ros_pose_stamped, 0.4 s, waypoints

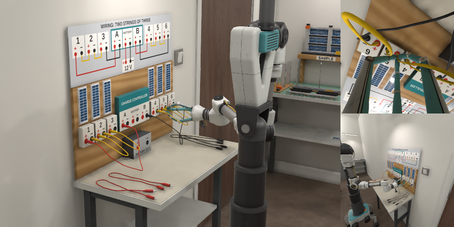R 615 -434 965, 100 0 -4, 0 100 0, 3, tips 0 -7 199, 8 5 200, -6 4 199. Base. Camera -625 1631 1631, 49 -83 -27, -86 -51 0
pose: {position: {x: 0.6151, y: -0.4340, z: 0.9654}, orientation: {x: 0.000, y: 0.721, z: 0.000, w: 0.693}}
gripper: {position: 0.0031}
thumb: {thumb_x: 0.0000, thumb_y: -0.0072, thumb_z: 0.1994}
index: {index_x: 0.0080, index_y: 0.0047, index_z: 0.1999}
middle: {middle_x: -0.0064, middle_y: 0.0037, middle_z: 0.1992}
base: {forward: 0.0000, left: 0.0000, turn_left: 0.000}

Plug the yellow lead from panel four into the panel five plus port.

pose: {position: {x: 0.6260, y: -0.4346, z: 0.9667}, orientation: {x: 0.000, y: 0.721, z: 0.000, w: 0.693}}
gripper: {position: 0.0000}
thumb: {thumb_x: 0.0000, thumb_y: -0.0002, thumb_z: 0.1971}
index: {index_x: -0.0020, index_y: -0.0010, index_z: 0.1962}
middle: {middle_x: 0.0019, middle_y: -0.0013, middle_z: 0.1960}
base: {forward: 0.0000, left: 0.0001, turn_left: 0.000}
